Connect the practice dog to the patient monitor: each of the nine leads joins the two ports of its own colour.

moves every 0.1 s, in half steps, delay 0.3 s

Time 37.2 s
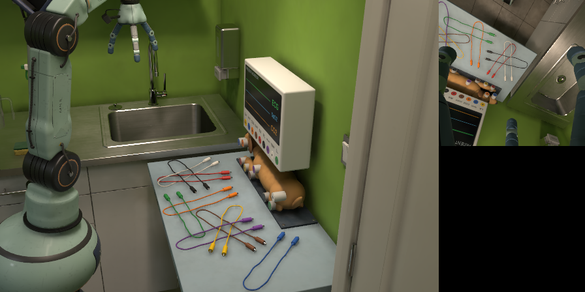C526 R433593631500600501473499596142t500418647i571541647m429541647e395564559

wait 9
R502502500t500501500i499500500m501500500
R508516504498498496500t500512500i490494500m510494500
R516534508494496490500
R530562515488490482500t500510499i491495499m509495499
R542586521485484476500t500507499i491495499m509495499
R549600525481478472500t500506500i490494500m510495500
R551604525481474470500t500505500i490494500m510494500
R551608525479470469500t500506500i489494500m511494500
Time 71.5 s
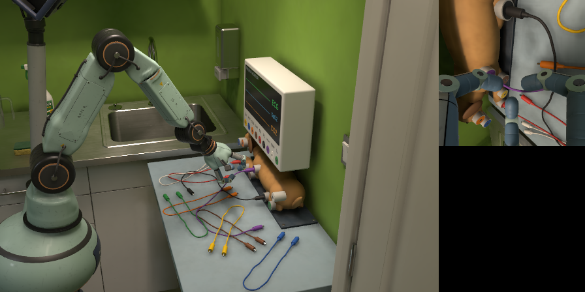C526 R515694613556576532417551525026t500480633i518511633m482510633e430578572

R511510448488528512500
R512514434486538514500
R514520416480548514500
R516522408472552511500
R516522408468554505500
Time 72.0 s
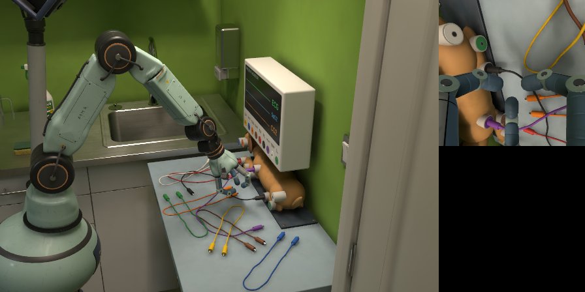C526 R517699595547588507420540546026t500480633i518511633m482510633e432579571

R514520416468550497500
R514518424468544493500
R511512442472534493500
R507508464480522494500
R502504482490512496500
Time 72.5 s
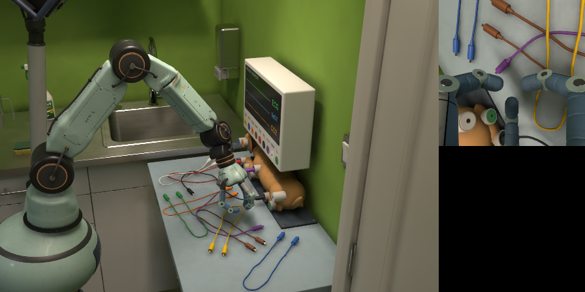C526 R520704571535587466445548568026t500480633i518511633m482510633e441586573

hold
hold
hold
R506504492500498500500
R512508484500496500500
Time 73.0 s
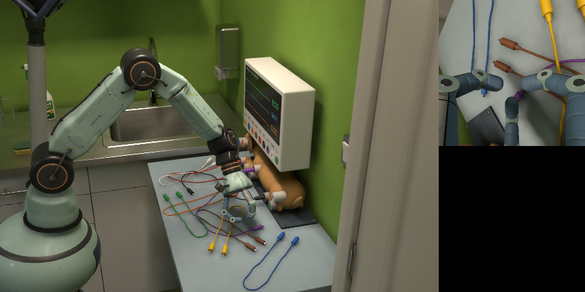C526 R522706561530580448460560569026t500480633i518511633m482510633e447592574

R521514474500494500500
R527520469500492500500
R525530471
R518536480500496500500
R510538488
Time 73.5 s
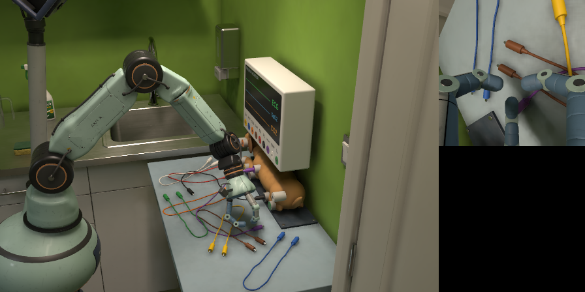C526 R525708557532580449458560568026t500480633i518511633m482510633e448593573

R504532496t500505500i496497500m505497500
R502522500
R500514502i495497500m505498500
Rt500504500i495497500m505499500
R500506500498500500500t500504500i495498500m505499500
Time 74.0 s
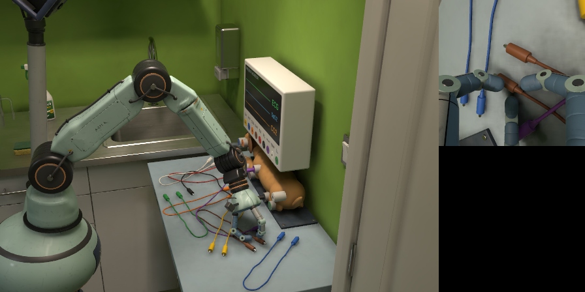C526 R529717553533580450456560567021t500482633i517510633m484508633e454599571

R500506500t500499500i495499500m505499500
Ri497500500m501501500
Rt500502499i497499498m504499498
Rt500505498i495499496m506499496
R500502500
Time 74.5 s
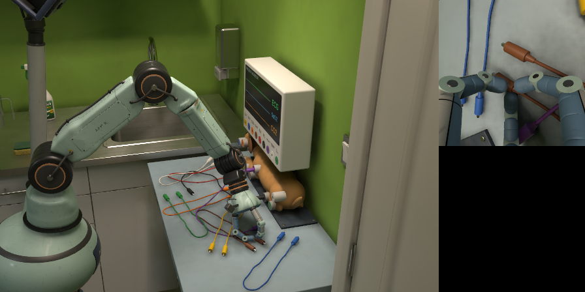C526 R529718553533579449456561566011t500485633i511505633m489505633e455600572

R498498500
R498490500
R498478500
R496468500
R496464500i497499498m503499498
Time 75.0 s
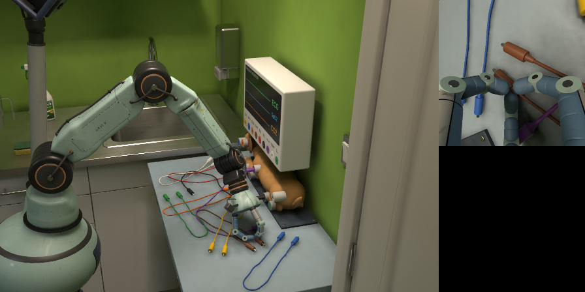C526 R529717553533579449456561566007t500488631i510505632m490505632e455600572

R496468500t500499501i497499499m502499499
R498478500
R498490500
hold
Rt500501499
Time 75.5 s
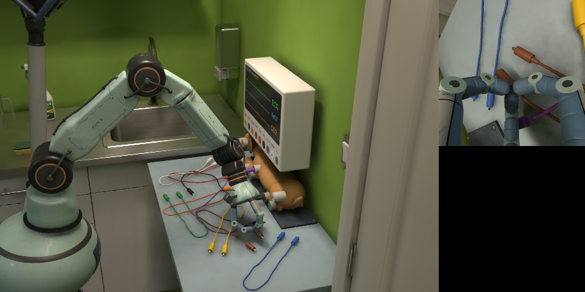C526 R528709553533579449456561566006t500488631i510505632m491505632e451595571

Ri498500498
hold
Ri498499498m503499498
hold
hold
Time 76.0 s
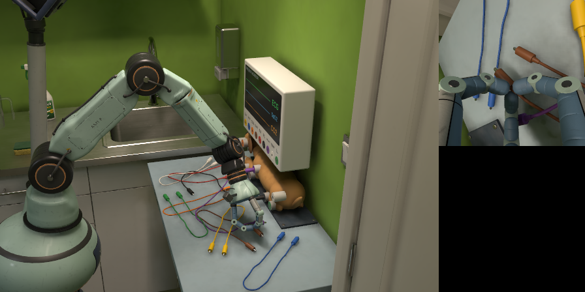C526 R528709553533579449456561566006t500488631i509505632m490505632e450594571

hold
R500488502500498500500i497498498m504498497
R498476510498496500500t500503499i494497496m507497495
R489468534496486498500t500504497i492495494m509496493
R483466560492472498500t500504498
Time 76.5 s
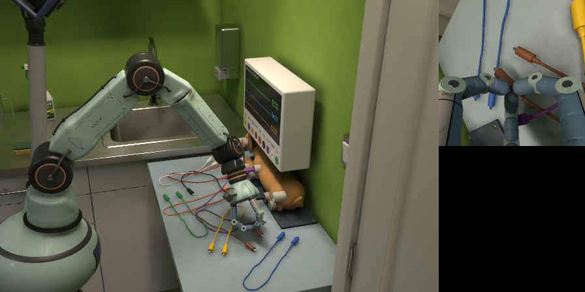C526 R528708553533579449456561566006t500488631i510505632m490505632e450594571

R474472587490458496500t500504499i491496494m509496494
R467482607490450494500
R465488615492446492500i490497494m510496494
R465488619496444492500t500504499i488496492m511495492
R465488617498446492500t500505497i487495490m513494490
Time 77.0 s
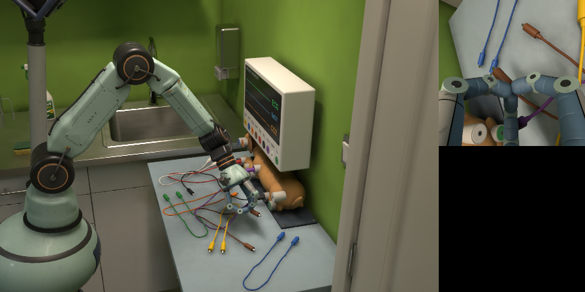C526 R524700569548575455443566549002t500492629i509503632m491503632e442587575

R465488617500448492500t500506497i486494489m514494489
R465488619502448492500
R465488617504448492500
R467492617506448494500m514493489
R469498615506452496500
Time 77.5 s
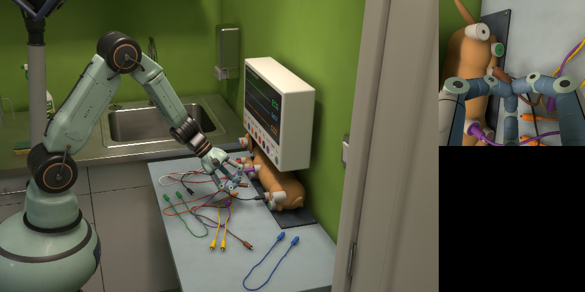C526 R515697602570569483433573514001t500493629i509503632m492503632e431582582

R474518599504460500500
R480538578500468502500
R499556550498480504500
R515566526496490506500
R532556515498496506500
